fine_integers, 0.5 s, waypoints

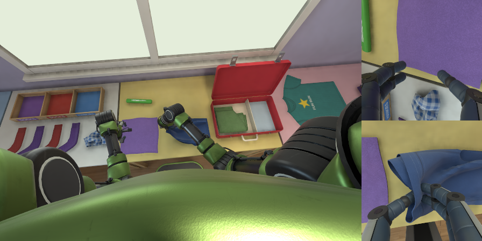R 398 30 107, 6 -15 -99, 5 -99 16, 1, tips 0 -13 142, 12 5 146, -12 5 146. L 396 320 103, 34 0 -94, -94 0 -34, 54, tips 0 36 145, 12 -35 146, -12 -35 147. Base. Head -6 69. Camera 88 -4 1001, 36 -4 -93, -10 -100 0
39754,3041,10679,29825,874,896,92,0,-1292,14247,1152,517,14617,-1151,502,14585,39557,31970,10283,-20301,20335,-3606,5418,0,3620,14526,1151,-3502,14640,-1151,-3512,14686,0,0,0,-979,12010

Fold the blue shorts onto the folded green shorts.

39820,1840,12547,29187,1564,798,0,0,410,13451,1151,-1112,13712,-1151,-1149,13714,39573,31967,10274,-20301,20335,-3606,5453,0,3645,14528,1151,-3527,14643,-1152,-3527,14688,-17,0,0,-959,12001
